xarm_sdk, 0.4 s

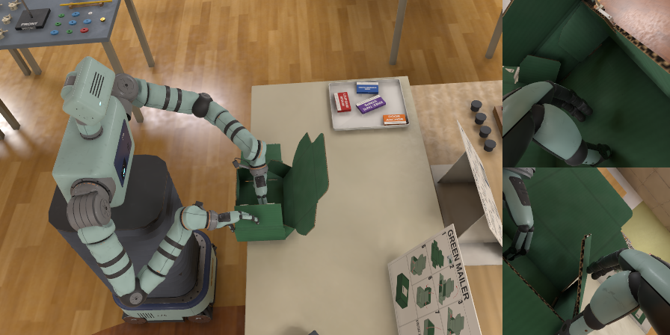R 471 -149 96, 45 5 -89, 88 10 46, 81, tips 12 -9 104, 17 87 105, 4 87 105. L 520 -3 15, 0 -1 -100, -22 98 -1, 43, tips 13 -12 104, 18 -67 105, 4 -67 105. Base. Camera 660 -950 1519, -10 59 -80, 99 2 -11
right.set_servo_cartesian([470.6, -149.3, 96.0, 152.8, 0.1, 96.3])
right.set_gripper_position(850)
right.move_thumb(12.2, -9.0, 103.7)
right.move_index(16.8, 86.8, 104.8)
right.move_middle(3.7, 87.2, 105.3)
left.set_servo_cartesian([520.5, -2.6, 14.8, -179.7, 0.0, -167.4])
left.set_gripper_position(450)
left.move_thumb(12.7, -11.8, 104.4)
left.move_index(17.9, -66.7, 105.4)
left.move_middle(3.5, -67.5, 105.2)
base.move(0.0, 0.0, 0.0)

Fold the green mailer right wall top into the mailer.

right.set_servo_cartesian([472.9, -141.9, 91.1, 157.8, 0.0, 105.6])
right.move_thumb(13.1, -5.4, 104.8)
right.move_index(18.9, 87.2, 104.8)
right.move_middle(2.8, 87.6, 105.2)
left.set_servo_cartesian([519.6, -1.1, 1.4, -180.0, -0.3, -167.5])
left.set_gripper_position(455)
left.move_thumb(12.7, -13.2, 104.4)
left.move_index(17.8, -68.6, 105.7)
left.move_middle(4.1, -69.3, 106.6)
